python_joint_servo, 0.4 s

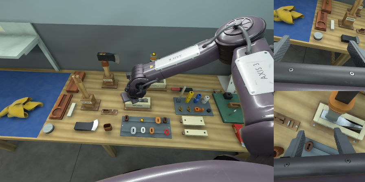R joints 99 23 -126 102 -45 -23 -27, 534 -69 174, 45 9 -89, 20 -98 1, 54. L joints 35 128 -114 110 52 34 -88, 265 542 305, 88 -24 -42, -22 -97 10, 110. Torso joints 816. Base. Head -13 52. Camera 128 -14 760, 60 -14 -79, -22 -97 0
right.servo_j([1.729, 0.406, -2.199, 1.775, -0.781, -0.398, -0.476])
right.gripper.move(0.054)
left.servo_j([0.613, 2.226, -1.996, 1.923, 0.908, 0.600, -1.530])
left.gripper.move(0.110)
torso.move(0.816)
base.move(0.000, 0.000, 0.000)
head.move(-0.226, 0.906)

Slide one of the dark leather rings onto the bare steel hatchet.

right.servo_j([1.632, 0.486, -2.196, 1.765, -0.606, -0.374, -0.891])
left.servo_j([0.614, 2.225, -1.997, 1.922, 0.908, 0.600, -1.531])
